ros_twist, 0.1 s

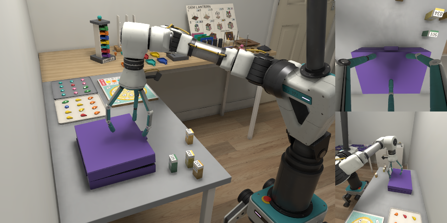R 684 -195 100, 9 0 -100, 56 83 5, 101, tips 0 -57 199, 49 28 199, -49 28 200. Base. Camera 947 534 594, -42 -76 -49, -88 47 3

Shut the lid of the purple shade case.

twist: {linear: {x: -0.008, y: -0.003, z: -0.044}, angular: {x: 0.00, y: 0.00, z: 0.00}}
gripper: {position: 0.101}
thumb: {thumb_x: 0.000, thumb_y: 0.000, thumb_z: 0.000}
index: {index_x: 0.000, index_y: 0.000, index_z: 0.000}
middle: {middle_x: 0.000, middle_y: 0.000, middle_z: 0.000}
cmd_vel: {linear: {x: 0.000, y: 0.000}, angular: {z: 0.00}}
